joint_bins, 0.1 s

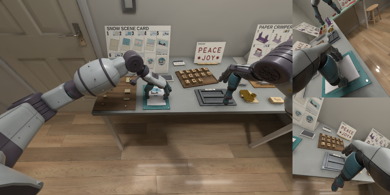R joints 77 53 -45 125 -136 90 -127, 680 -217 156, 0 0 -100, 100 0 0, 119, tips 21 -14 152, 30 130 154, 6 130 155. L joints 71 44 -49 110 75 -69 -23, 654 92 31, 0 -2 -100, -31 95 -2, 79, tips 21 -8 153, 34 -105 155, 9 -109 154. Torso joints 430. Base. Head 17 51. Camera 212 22 558, 61 18 -77, 29 -96 0

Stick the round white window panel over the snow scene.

128 128 128 128 128 128 128 255 128 128 128 128 128 128 128 128 128 128 128 128 128 128 128 128 163 128 131 128 128 125 128 128 126 128 128 128 128 128 128 128
